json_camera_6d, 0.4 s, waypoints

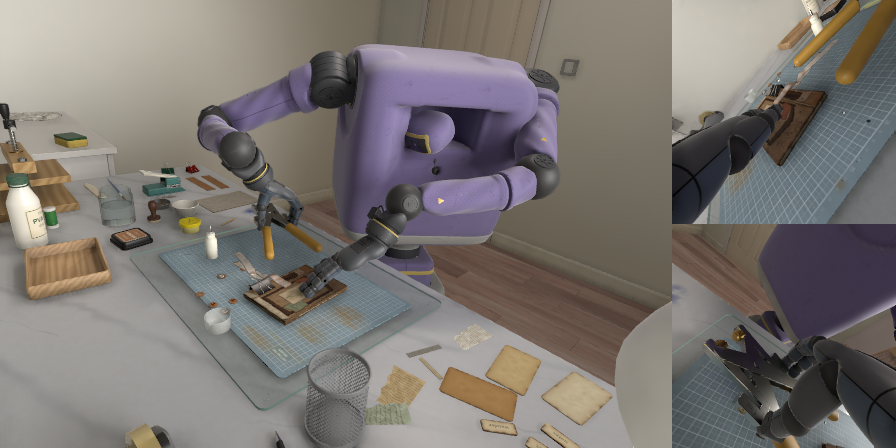R -134 -5 924, -8 91 40, 84 -15 53, 63, tips 17 1 106, 26 79 107, 7 79 107. L 20 127 794, -9 92 38, 87 -12 49, 25, tips 51 -88 63, 26 -129 85, 7 -129 85. Camera 433, 7 -92 -39
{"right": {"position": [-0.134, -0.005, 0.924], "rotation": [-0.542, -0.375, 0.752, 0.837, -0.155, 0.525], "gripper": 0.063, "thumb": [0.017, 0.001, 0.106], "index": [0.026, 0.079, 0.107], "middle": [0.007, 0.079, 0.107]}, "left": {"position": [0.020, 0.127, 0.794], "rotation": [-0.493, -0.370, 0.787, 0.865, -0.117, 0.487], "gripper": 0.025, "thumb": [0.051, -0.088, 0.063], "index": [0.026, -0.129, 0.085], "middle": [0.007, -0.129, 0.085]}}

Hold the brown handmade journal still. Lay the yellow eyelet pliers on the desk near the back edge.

{"right": {"position": [-0.133, -0.017, 0.916], "rotation": [-0.499, -0.378, 0.779, 0.863, -0.133, 0.488], "gripper": 0.048, "thumb": [0.021, 0.035, 0.102], "index": [0.026, 0.054, 0.102], "middle": [0.007, 0.066, 0.106]}, "left": {"position": [0.022, 0.131, 0.797], "rotation": [-0.494, -0.377, 0.784, 0.867, -0.136, 0.480], "gripper": 0.022, "thumb": [0.051, -0.088, 0.063], "index": [0.026, -0.127, 0.088], "middle": [0.007, -0.126, 0.089]}}
